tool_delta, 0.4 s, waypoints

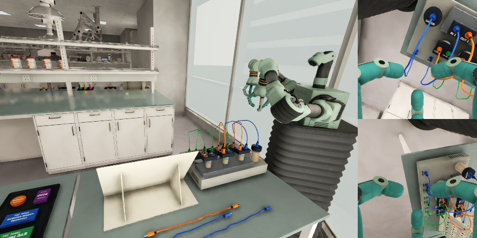R 553 258 1303, -7 97 -25, -25 -26 -93, 40, tips 0 -28 132, 24 14 133, -24 14 133. L 468 258 975, 6 97 25, -25 26 -93, 40, tips 0 28 132, 24 -14 133, -24 -14 133. Base. Camera 658, 1 33 94, 100 -4 0

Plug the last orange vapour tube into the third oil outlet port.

R500501500500500500499t500500500i500500500m500500500 L464654508487495462498t500499500i499500500m501500500 B500500500
